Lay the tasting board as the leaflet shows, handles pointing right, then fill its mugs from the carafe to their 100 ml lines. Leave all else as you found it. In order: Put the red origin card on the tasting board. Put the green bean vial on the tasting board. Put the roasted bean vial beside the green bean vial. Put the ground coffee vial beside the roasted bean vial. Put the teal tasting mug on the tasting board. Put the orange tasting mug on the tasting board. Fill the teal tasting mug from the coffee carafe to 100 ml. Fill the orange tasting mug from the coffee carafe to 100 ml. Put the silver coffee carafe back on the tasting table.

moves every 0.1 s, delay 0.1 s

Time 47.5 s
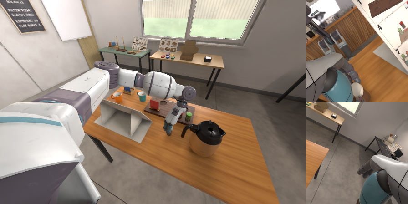C542 R667539203500600500565500576119t521486652i530630654m506630655e621566111 L527645347500600500560500580033t522471653i530418655m506417655e442561370 E539541

L501488504500499500500t501489498i499508498m500504499
L502475511500498500500m500504499
L505464525500494500500t501488498
L508461538500490500500i500508498e499481502
L511471552500482500500e500485501
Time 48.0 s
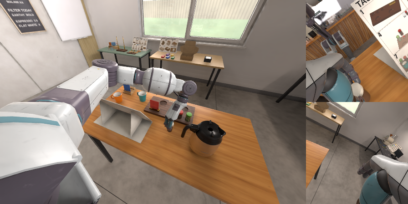C542 R667539203500600500565500576119t521486652i530630654m506630655e621566111 L529635354500600500555500583031t522470653i530418655m506418654e441556371 E539541

L514485559500475500500t501487497m500504499e504492501
L513502562500475500500t501486497i500510498m500505499e509502501
L512510559500481500500t501485497e514505500
L509516544501489499500e516507500
L506517525502495499500i499510497m500505498
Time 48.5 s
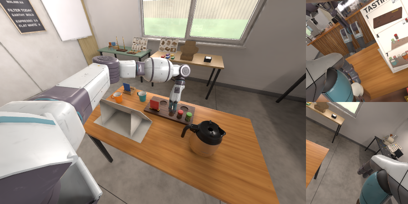C542 R667539203500600500565500576119t521486652i530630654m506630655e621566110 L536631382499600498523502597031t522470653i530418655m506418655e447556371 E539541

L503514509
L501506502501500500500
hold
L499501500501500500500
hold
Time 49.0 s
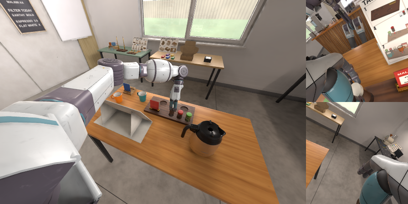C542 R667539203500600500565500576119t521486652i530630654m506630655e621566111 L537636387500600500520500598031t522470653i530419655m505418655e448558371 E539541

L500500500
L500501499
L499505498
L499508498
L499509499
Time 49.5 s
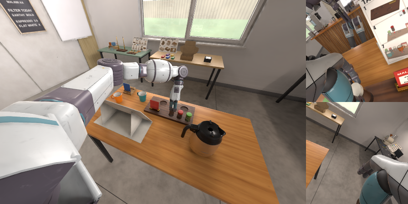C542 R667539203500600500565500576119t521486652i530630654m506630655e621566111 L537637386500600500520500598031t522470653i530419655m505418655e448559371 E539541

L500509499
L500510499
L500509500
L500508500
L500506500
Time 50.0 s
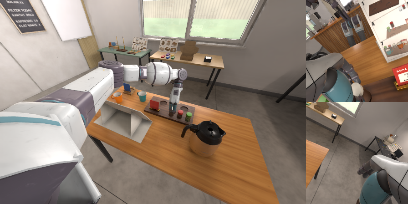C542 R667539203500600500565500576119t521486652i530630654m506630655e621566111 L536642386500600500520500598031t522470653i530419655m505418654e448561371 E539541

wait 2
Lt501493499i500505499m500502499
Lt500499500i500501500m500501500
Lt500501500i500499500m500499500
hold
Lt500501500i500499500m500499500
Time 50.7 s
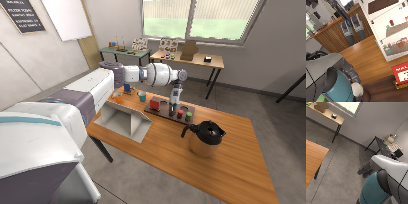C542 R667539203500600500565500576119t521486652i530630654m506630655e621566111 L537643386500600500520500598034t522472654i530417655m505417655e449561371 E539541

Lt500501500i500499500m500499500
Lt500505500i500495500m500494500
Lt500507500i500490500m500489500
Lt500507500i500490500
Lt500503500i500494500m501495500
hold
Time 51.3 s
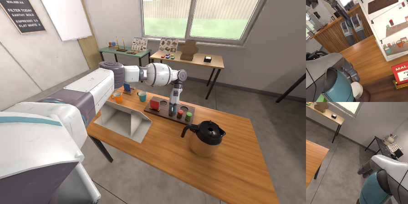C542 R667539203500600500565500576119t521486652i530630654m506630655e621566111 L537643386500600500520500598052t521479654i530406655m505406655e449561371 E539541

hold
L500493500
L500482500e498489502
L500472500
L500470500
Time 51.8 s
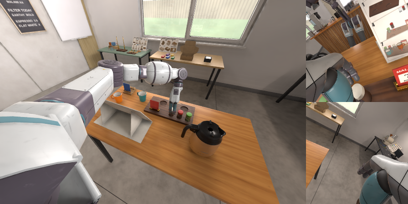C542 R667539203500600500565500576119t521486652i530630654m506630655e621566111 L536635386500600501520499598053t521479653i530405655m506406655e447558371 E539541

L500478500
L500489500500500501500
hold
hold
L501500500
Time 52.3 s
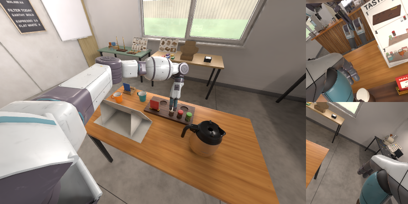C542 R667539203500600500565500576119t521486652i530630654m506630655e621566111 L536631386499600501520499598053t521479653i530405655m506406655e447556371 E539541

hold
hold
L490492509500499500500t500502500i500498500m500498500
L478483520500497500500t500505500i500495500m500494500e483490500
L463474532500495499500t500508500i500492500m500491500e474485500
L454472539499493499500t500510500i500490500m500490500e469486498
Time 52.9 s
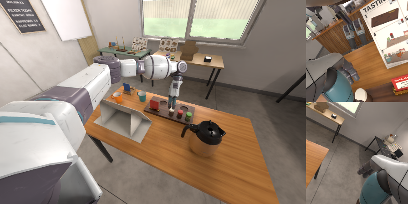C542 R667539203500600500565500576119t521486652i530630654m506630655e621566111 L531626391499600501518499598060t521482654i530402655m506402655e441552371 E539541

L448478544499489500500t500511500i500489500m500489500e468490497
L446487547500485500500t500512500i500489500m500489500e470494497
L446496548500483501500e472497495
L446499548500482500500e476499495
L446507547500483501500e484502496
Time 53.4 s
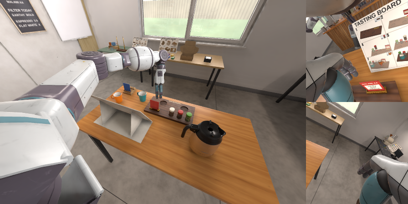C542 R667539203500600500565500576119t521486652i530630654m506630655e621566111 L506618414500600499495501600091t521498654i530387655m506386655e427550370 E539541

L446513547501485501500e492504498
L449525545501489501500e503510500
L454532541501493500500e513513502
L466534531
L478527521502499501500
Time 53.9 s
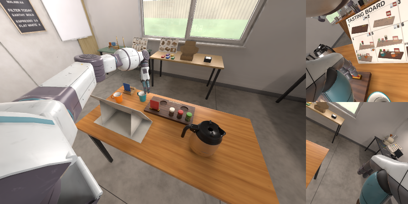C542 R667539203500600500565500576119t521486652i530630654m506630655e621566111 L480628437501600498474502597092t521499654i530386655m506386655e430555370 E539541

L491516509
hold
L501500500
hold
hold
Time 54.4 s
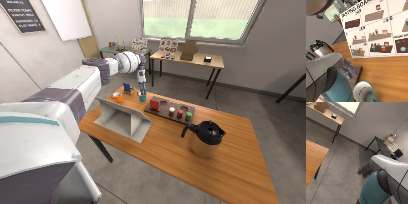C542 R667539203500600500565500576119t521486652i530630654m506630655e621566111 L476634441500600500474500597092t521499654i530386655m506386655e432557370 E539541

L501513499
L500525499
L500532498
L500527500
L500517500
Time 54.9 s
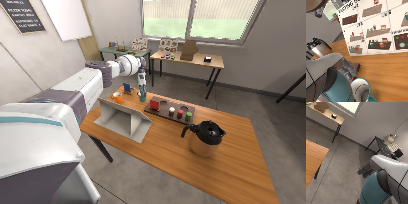C542 R667539203500600500565500576119t521486652i530630654m506630655e621566111 L476643441500600500474500597092t521499654i530386655m506386655e435562370 E539541

L500506500500500500500
hold
hold
hold
Lt500498500i500501500m500503500
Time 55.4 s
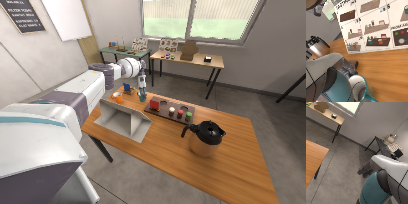C542 R667539203500600500565500576119t521486652i530630654m506630655e621566111 L476646441500600500474500597092t521499654i530386655m506386655e436563370 E539541

Lt500496500i500502500m500505500
Li500503500
Lt500496500m500505500
Lt500496500i500503500m500505500
Lm500505500
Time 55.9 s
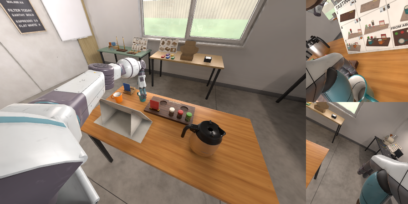C542 R667539203500600500565500576119t521486652i530630654m506630655e621566111 L476646441500600500474500597080t521493653i530390655m506394655e436563370 E539541

Lt500496500i500503500m500505500
Li500503500m500505500
Lt500496500m500500499
Lt500496500i500503500
Li500503500m500498500
Lt500496500
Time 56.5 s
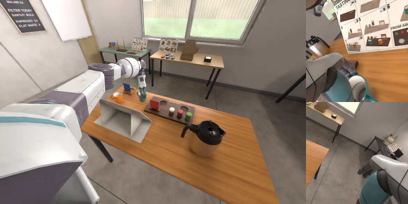C542 R667539203500600500565500576119t521486652i530630654m506630655e621566111 L476646441500600500474500597071t521487653i530395655m506395654e436563370 E539541

Lt500501500i500503500
Li500504500
Lt500501500i500499500
Lt500493500i500502500m500502500
Lt501487499i500506499m500504499
Lt501483498i500510499m500506499
L504494498
L511484496t501483498i499512499m500507499
L524473491500499500500e492484501
